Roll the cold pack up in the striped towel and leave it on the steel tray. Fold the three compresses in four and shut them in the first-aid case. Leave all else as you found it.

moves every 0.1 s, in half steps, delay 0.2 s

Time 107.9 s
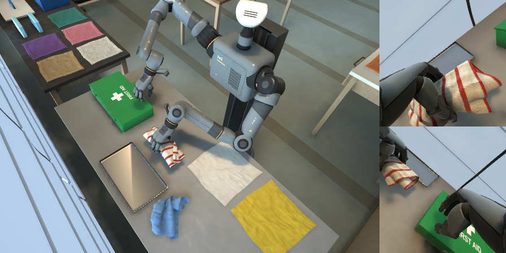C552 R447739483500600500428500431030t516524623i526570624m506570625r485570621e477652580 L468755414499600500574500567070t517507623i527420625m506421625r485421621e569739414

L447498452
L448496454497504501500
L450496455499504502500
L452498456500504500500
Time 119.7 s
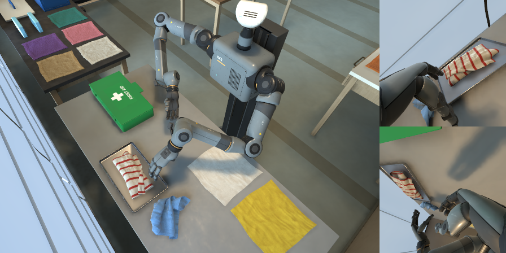C552 R478733450475474407535587466030t516524623i526570624m506570625r485570621e469686580 L476744379500600500578500563096t517513621i529394623m506393624r482393621e578733402

R473504522477544417500e524542526
R470506527474544418500e527536530
R466508534472544421500e533536531
R463512539471544423500e536534533
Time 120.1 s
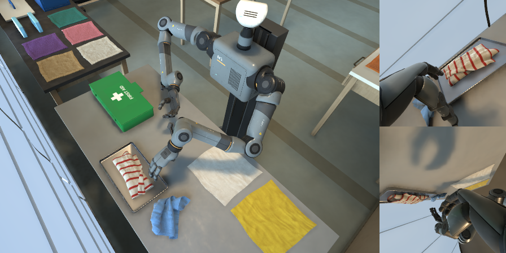C552 R471734455437485423561552440030t516524623i526570624m506570625r485570621e474694585 L476744379500600500578500563096t517513621i529394623m506393624r482393621e578733402

R463514543469542426500e538528534
R463512548467542430500e540520535
R464514553467544434500e542516536
R464514558466544436500e544514533
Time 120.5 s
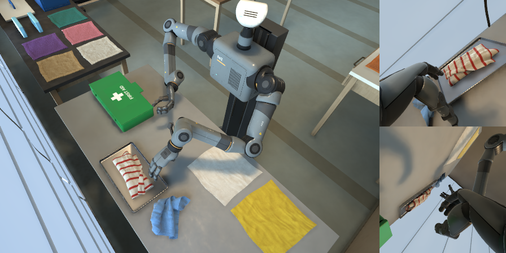C552 R462738465416513448552502415030t516524623i526570624m506570625r485570621e482700593 L476744379500600500578500563096t517513621i529394623m506393624r482393621e578733402

R465514560465544440500e545512534
R465514563464544446500e545508531
R466514566465542454500e546502532
R468512567465540456500e546498529
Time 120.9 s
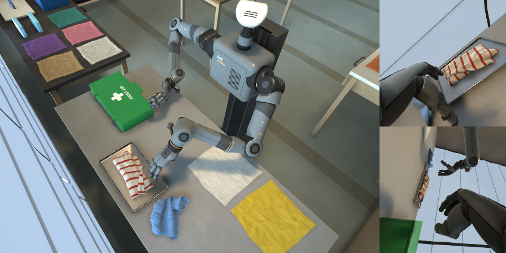C552 R454742479415543470514462408030t516524623i526570624m506570625r485570621e492701600 L476744379500600500578500563096t517513621i529394623m506393624r482393621e578733402

R471510569465540461500e546494529
R473508570466540466500e543492525
R474506568468538472500e539490521
R478504566469536475500e537488520
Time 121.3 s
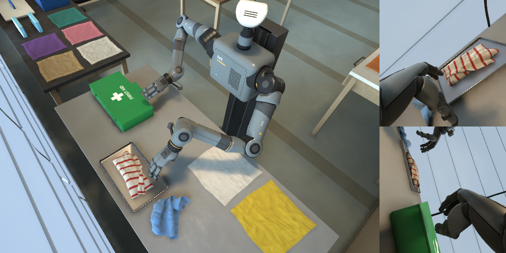C552 R448744494423561480473441423030t516524623i526570624m506570625r485570621e501700606 L476744379500600500578500563096t517513621i529394623m506393624r482393621e578733402

R480502565471534478500e535486516
R481502563473534482500e529484514
R484500558476530486500e528486512
R486498555478526490500e526484511
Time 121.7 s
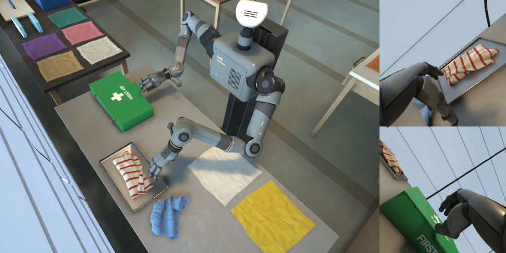C552 R443745509430570485445434449030t516524623i526570624m506570625r485570621e509696610 L476744379500600500578500563096t517513621i529394623m506393624r482393621e578733402

R488498551480524491500e521482508
R490496545482522492500e518484506
R493496540484520495500e519490507
R494496534488516497500e516492505
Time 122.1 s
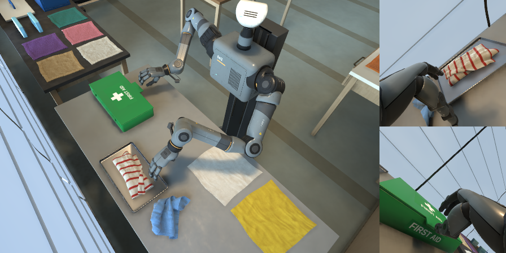C552 R440745521433573486432432473030t516524623i526570624m506570625r485570621e514692613 L476744379500600500578500563096t517513621i529394623m506393624r482393621e578733402

R494496529490514497500e510488503
R496496523492512498500e506492501
R498498515494508499500e504496500
R499500509e503494502
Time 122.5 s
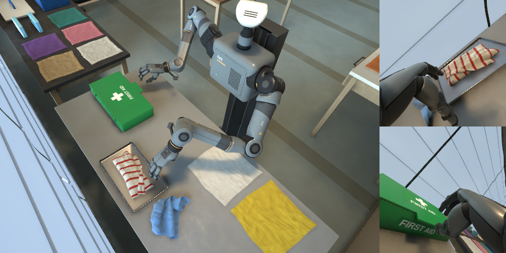C552 R439744527433573487428432485030t516524623i526570624m506570625r485570621e517690613 L476744379500600500578500563096t517513621i529394623m506393624r482393621e578733402

R500500504
R499500502500502500500
hold
hold
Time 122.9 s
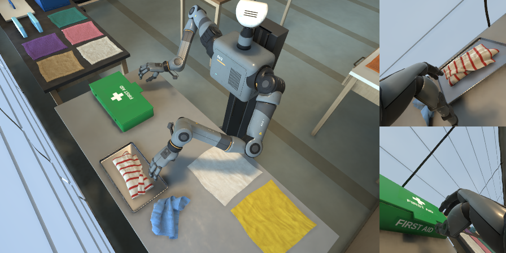C552 R439744528433573488428432486030t516524623i526570624m506570625r485570621e518689614 L476744379500600500578500563096t517513621i529394623m506393624r482393621e578733402

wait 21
Rt501499500i500501500m500501500r500501500
R498506499499498502500t501493500i501506500m500507500r499506500
R497514498500498504500e509526501
R490524497498498508500m500505500e511546497
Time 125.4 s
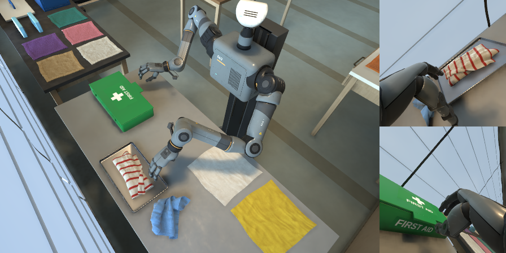C552 R439745528433573487429431486037t517520623i526573624m506574625r485574621e517690614 L476744379500600500578500563096t517513621i529394623m506393624r482393621e578733402

R486530496497500510500i500502500r500502500e500548493
R482532494498498511500
R479530492498498511500
R475526492497498510500
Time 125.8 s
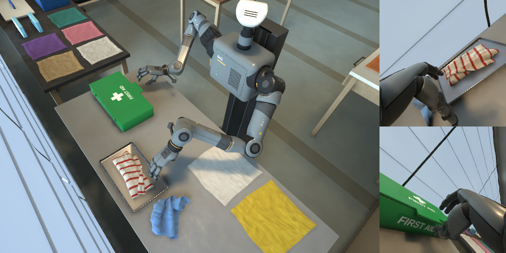C552 R436751527427567485434426486043t517517623i526576624m506577625r485577621e517699612 L476744379500600500578500563096t517513621i529394623m506393624r482393621e578733402

R473520491497498510500
R472514488498498508500
R471510486500496504500
R471506483
